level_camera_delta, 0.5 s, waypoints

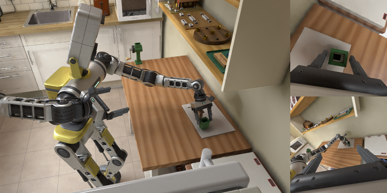R -118 562 700, 71 30 64, 61 20 -77, 110. L 316 968 1003, 20 86 -46, -91 0 -41, 71. Base. Camera 1854, -1 62 79, 100 2 0

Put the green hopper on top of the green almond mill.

R500500500 L501505498500499500500 B500500500
